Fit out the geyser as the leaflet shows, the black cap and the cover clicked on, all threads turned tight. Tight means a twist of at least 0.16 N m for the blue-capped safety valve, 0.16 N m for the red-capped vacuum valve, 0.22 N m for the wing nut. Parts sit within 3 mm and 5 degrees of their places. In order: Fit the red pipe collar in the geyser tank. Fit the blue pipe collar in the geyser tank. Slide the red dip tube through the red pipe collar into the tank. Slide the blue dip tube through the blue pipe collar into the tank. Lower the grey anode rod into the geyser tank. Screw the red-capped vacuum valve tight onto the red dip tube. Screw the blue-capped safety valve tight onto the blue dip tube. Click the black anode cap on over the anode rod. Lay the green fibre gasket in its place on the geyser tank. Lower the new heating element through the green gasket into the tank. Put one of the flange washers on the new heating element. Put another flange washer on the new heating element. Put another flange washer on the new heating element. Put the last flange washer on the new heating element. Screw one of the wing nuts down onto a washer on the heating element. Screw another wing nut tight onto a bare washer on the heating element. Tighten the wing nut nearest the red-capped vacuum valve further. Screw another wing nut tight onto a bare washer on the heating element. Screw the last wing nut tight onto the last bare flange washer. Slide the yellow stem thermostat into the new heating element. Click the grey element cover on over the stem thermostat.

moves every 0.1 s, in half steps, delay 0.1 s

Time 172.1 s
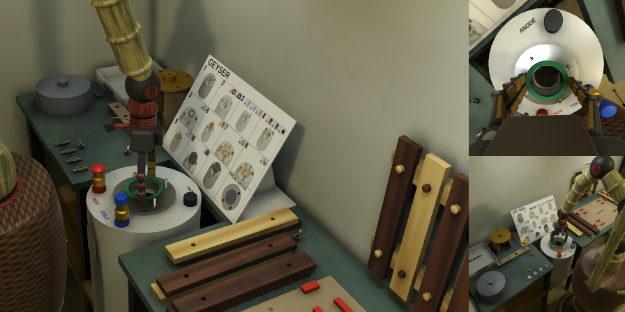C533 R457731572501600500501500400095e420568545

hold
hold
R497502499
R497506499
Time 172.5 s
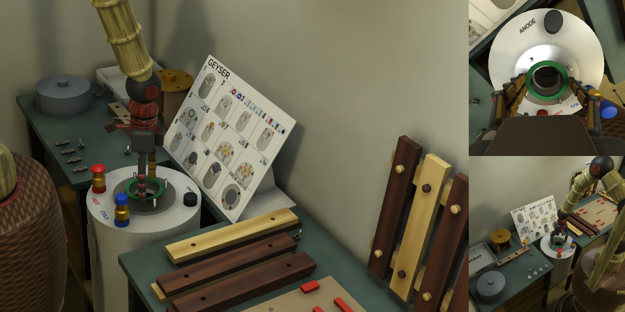C533 R458731572501600500501500400095e420568545

R499506498
R502502499
R501502497
R499502498
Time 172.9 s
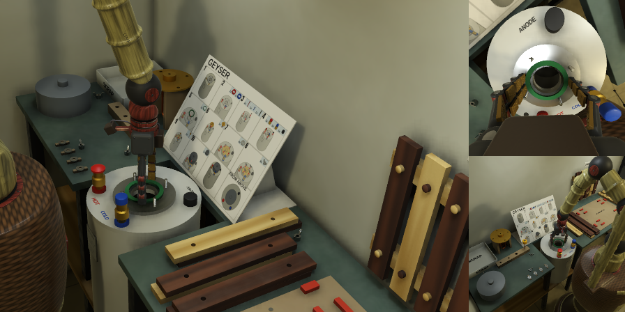C533 R458733572501600500501500400095e421569546

R499502498
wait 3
R498498497500500500510
R498498497500500500509
hold
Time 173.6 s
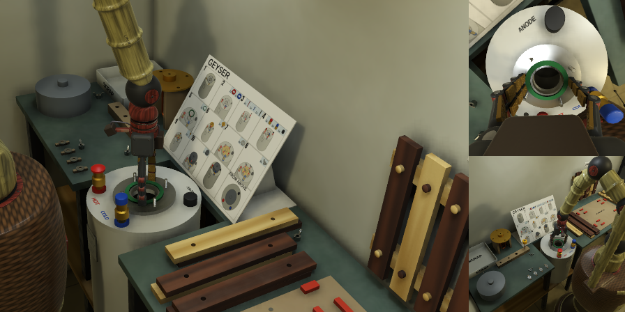C533 R458734572501600500501500400095e422569547

hold
hold
hold
hold
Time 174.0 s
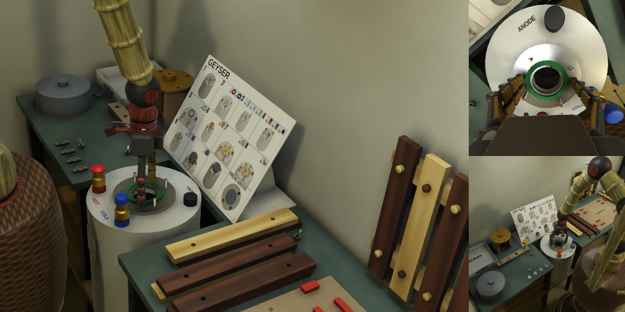C533 R457734572501600500501500400104e422570547

hold
R499476498
R499454503500500500460
R501434525500500500460
R501432551501500502460
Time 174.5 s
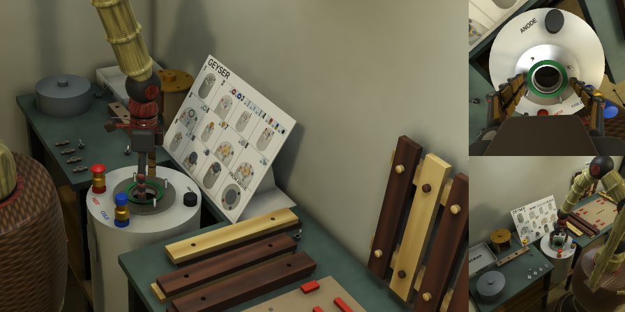C533 R458730572501600500501500400104e419567545

R506436581
R503448597
R506456605500500500460
R504460606500500500460
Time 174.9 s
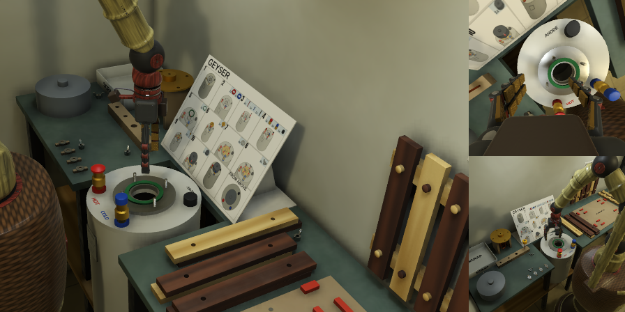C533 R458717588501600500501500400095e413562547

R504462606503500501465
R504462606503500501500
R504462606
R504466606
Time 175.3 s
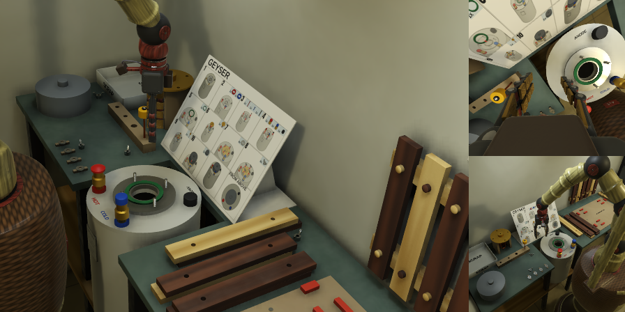C533 R460709610501600499501499400060e412564556

R504466606
R504466606
R504464606
R504464606
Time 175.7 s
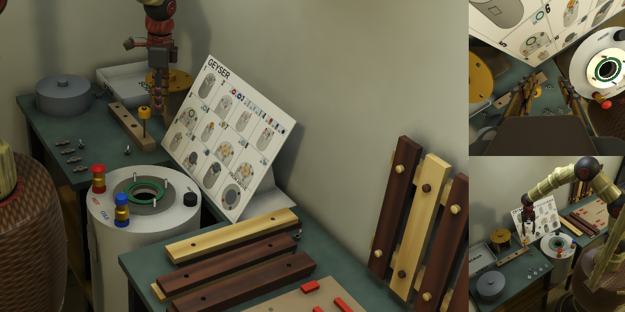C533 R461703633501600499501499400052e413568567

R505466607
R505470607
R504474608
R504478606
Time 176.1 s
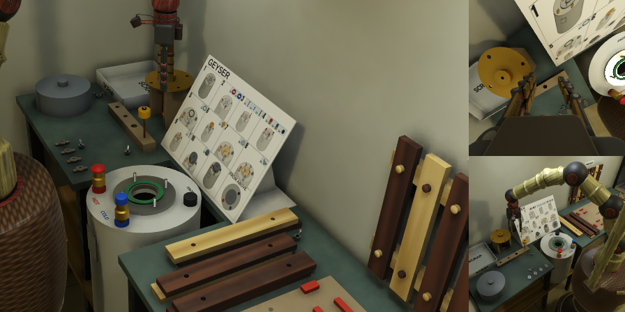C533 R462696657500600499501499400052e414574579

R502486595
R504496578
R501504551
R501508528
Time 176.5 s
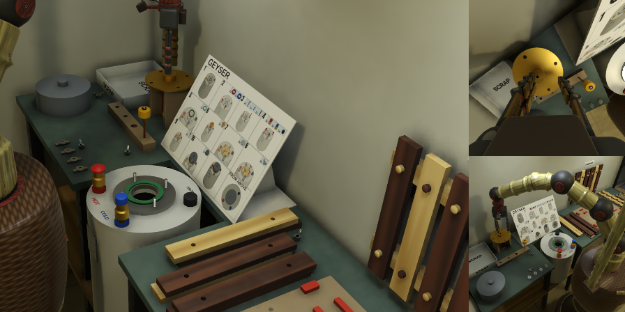C533 R463694679500600499501499400052e417587593

R499508510
R499506503
R499504498
hold
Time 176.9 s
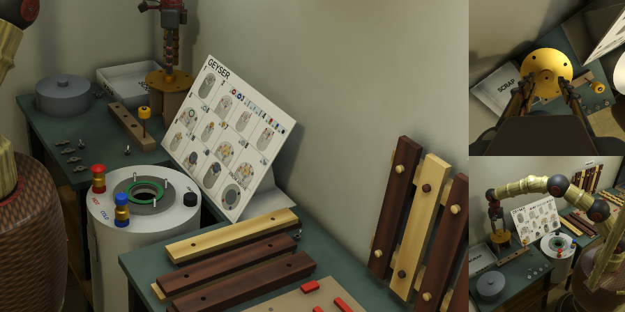C533 R463696682500600500501500400052e417589594

R498498497
hold
hold
hold
R498514497
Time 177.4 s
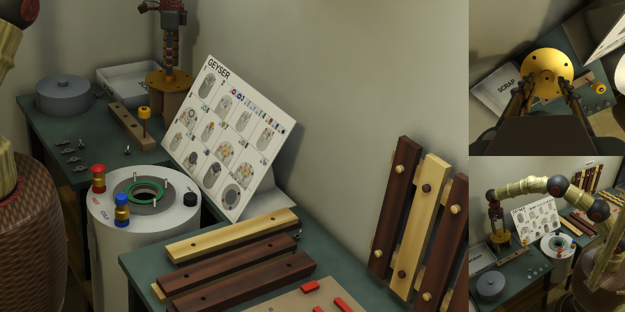C533 R463697682500600500501500400052e417589594

R498532497
R498536497
R499524498
R498510497
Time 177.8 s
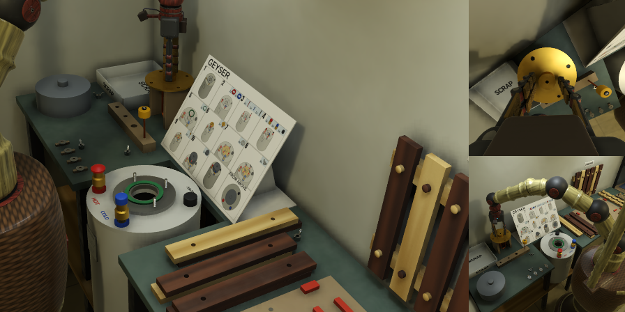C533 R463703682500600500501500400052e418592595

hold
hold
R500496496500500500478
hold
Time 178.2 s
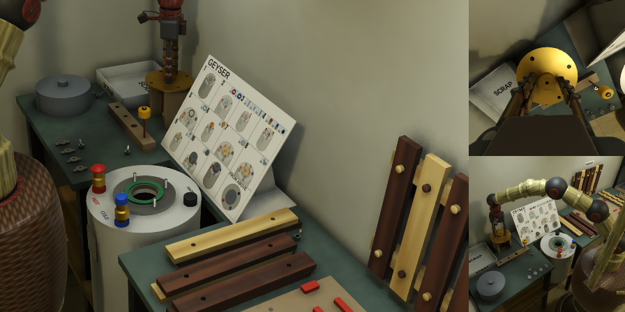C533 R463704682500600500501500400052e418592596

hold
hold
R498496497
hold
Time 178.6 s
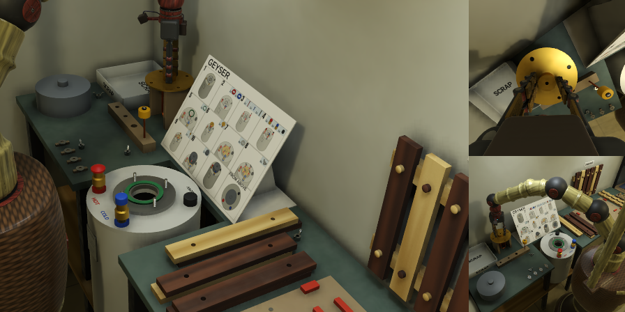C533 R463704682500600500501500400042e418592596

hold
hold
hold
hold
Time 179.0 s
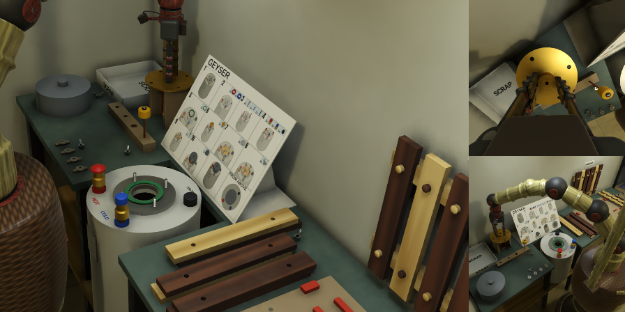C533 R463704682500600500501500400038e418592596

hold
hold
R498476497
R499452498
R500418500
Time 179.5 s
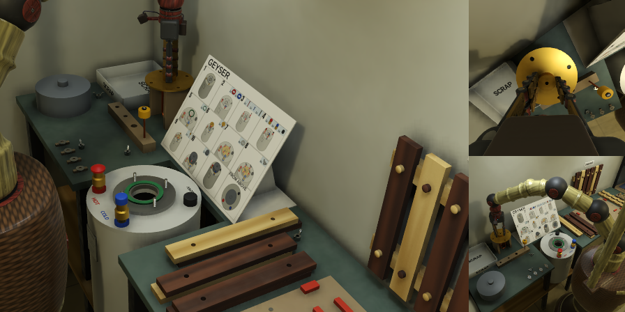C533 R463703682500600499501499400037e417591595

R499392498
R500386496
R500392496
R500398500500500500490
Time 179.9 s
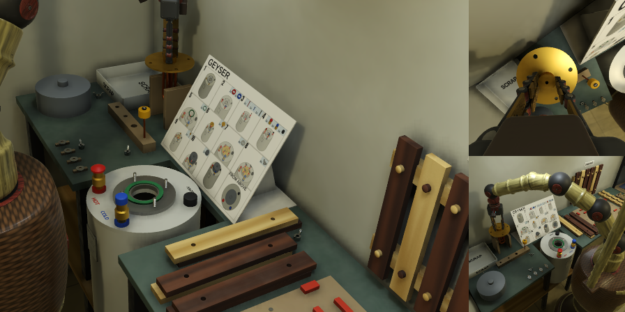C533 R463686682500600500501500400036e416585592

R500402496
R497422462
R496446422
R495472390
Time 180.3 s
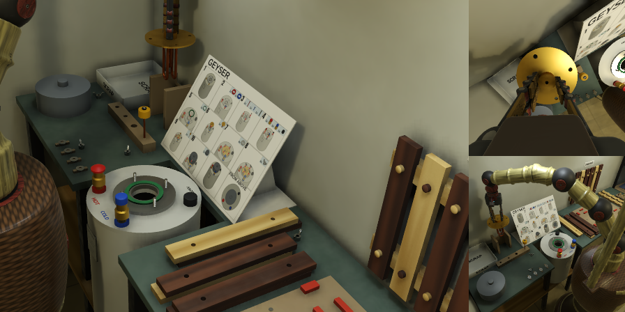C533 R462667678500600500501500400036e413574583

R495488381
R493502382
R493508387
R493510387
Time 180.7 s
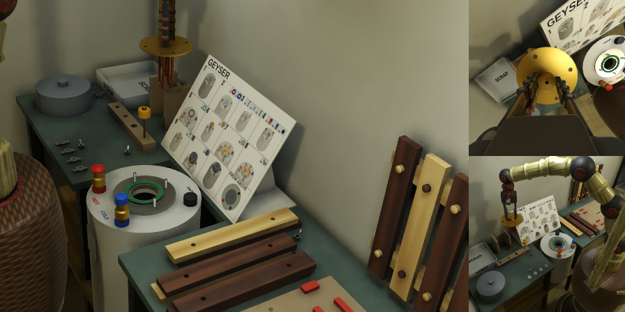C533 R461667653501600501501501400036e408562566

R494510384
R494510384
R494510384
R494510384
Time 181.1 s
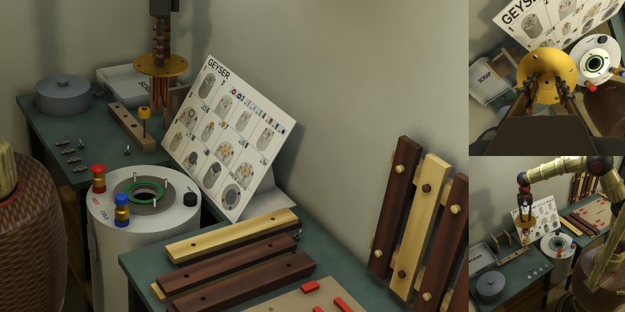C533 R460671630501600501501501400036e403555551

R494512384
R494514384
R495514386
R493516387
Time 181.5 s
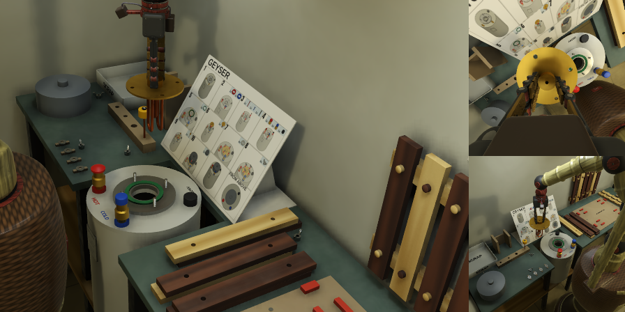C533 R459676606501600501501501400036e398551537

R493522387
R493530389
R494536395
R497544415
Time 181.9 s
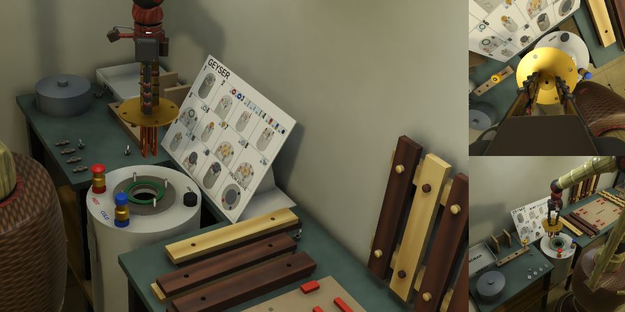C533 R458682582501600501501501400036e393549528

R497550438
R499542468
R500530488
R499514498500500500500
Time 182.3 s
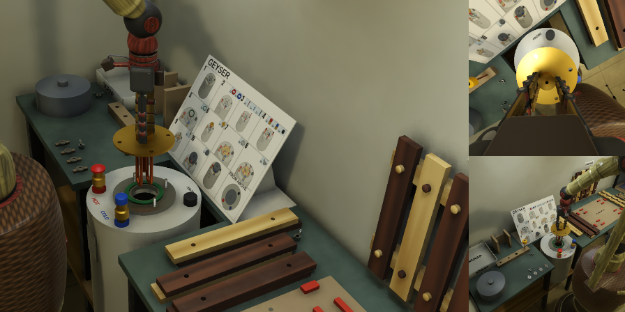C533 R458693572501600500501500400036e396551529

R496506498
R498498497
R500496496
hold
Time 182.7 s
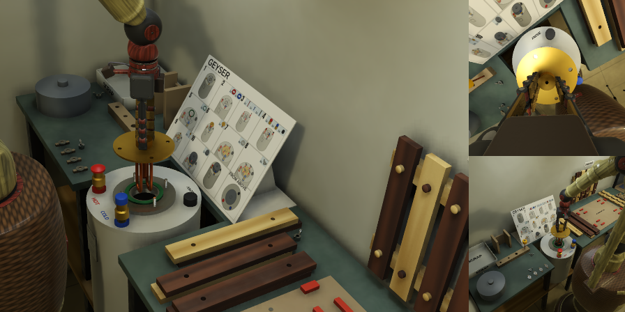C533 R457696572500600500501500400036e397552529

hold
hold
hold
R498494501500484500500
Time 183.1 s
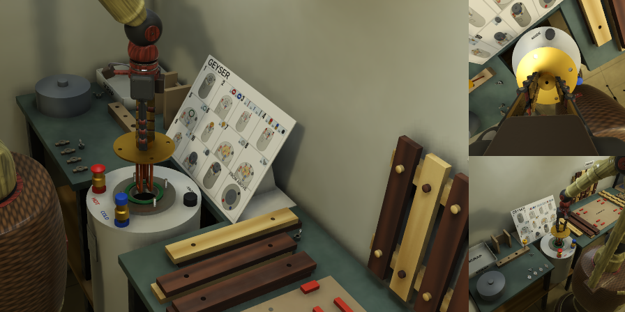C533 R458696572500600500501500400036e397552529

R499494503500472500500
R499496503500478500500
R500496500
R499502498
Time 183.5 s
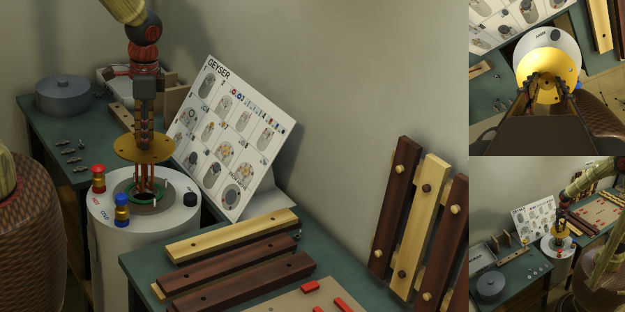C533 R457696573500600500515499401036e398552530

R498506497
R498516497
R498524497
R500536496
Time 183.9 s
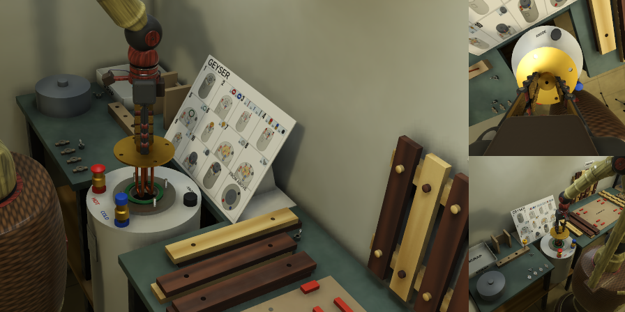C533 R457701573500600500515500401036e401554532

R500542496
R498546497
R498546497
R498546497
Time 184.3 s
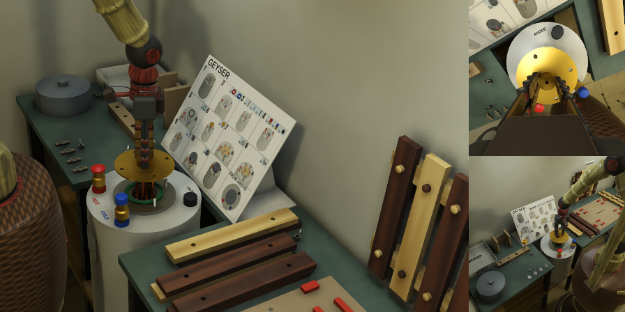C533 R458711572500600500515500401036e406557536

R498544497
R498534497
R498518497
R498504497
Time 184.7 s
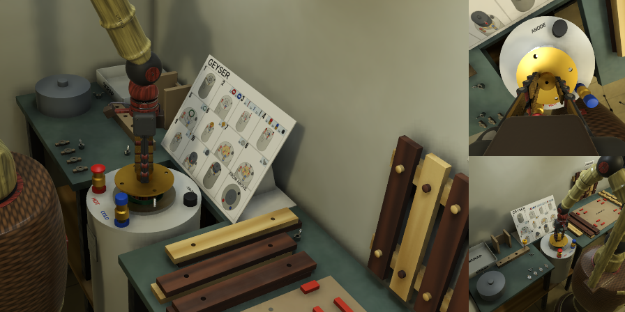C533 R458721572500600499515499401036e412562541

hold
hold
hold
hold
R502498499
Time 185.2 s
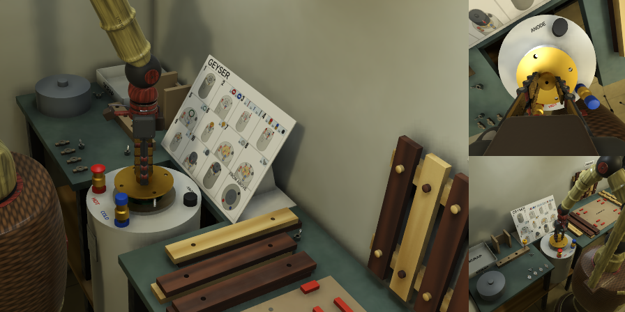C533 R457722572500600500515500401036e413563541

R501500497
R501502497
R500500496
R498498497
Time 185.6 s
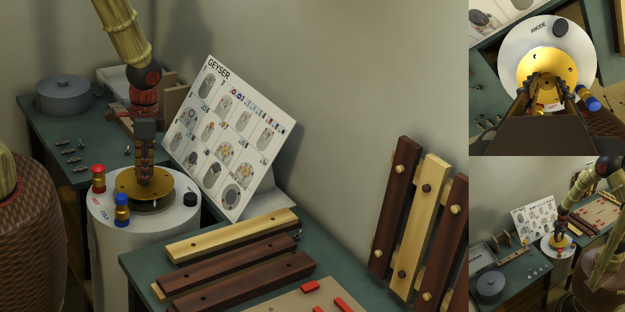C533 R458723572500600500515500401036e415564542

R498498497
R499500498
R499502498
R499506498
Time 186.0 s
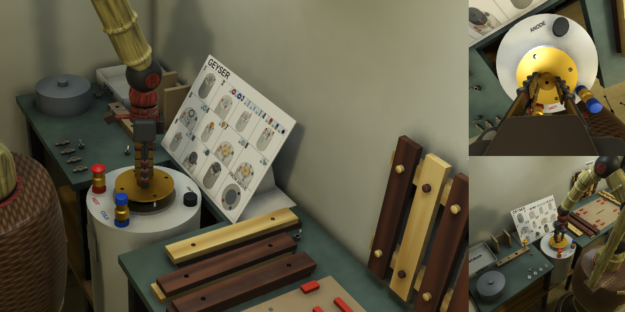C533 R458725572500600500515500401036e416565543

R499510498502500499500
R499512498
R499508498
R499500498e504512502
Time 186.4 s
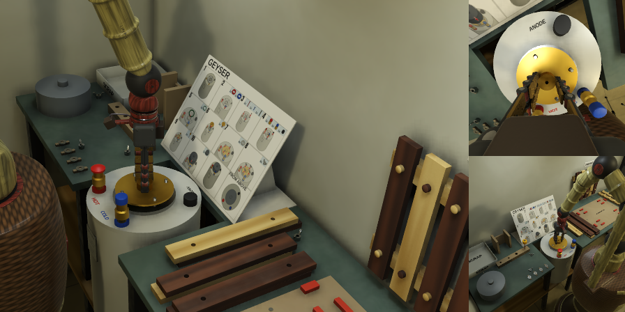C533 R458728572501600500515500401036e418567544

Re500510500
hold
hold
R499498498500500500510
